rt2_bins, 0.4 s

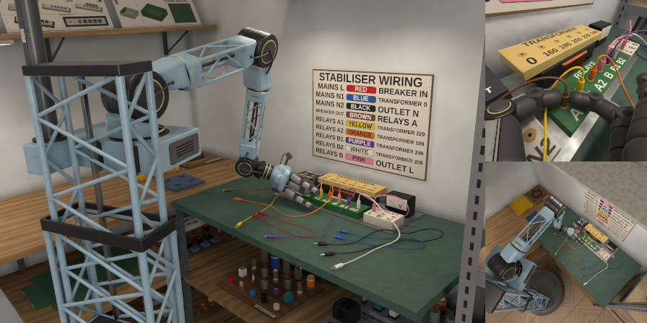R 703 -277 890, 28 -88 -37, -95 -32 4, 9, tips 0 -18 157, 30 111 167, 0 14 158, -30 111 167. Camera -857 -792 1505, 85 45 -29, 45 -89 -5

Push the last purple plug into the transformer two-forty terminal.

0 126 143 136 128 128 128 211 128 127 127 128 133 123 128 130 128 128 133 125
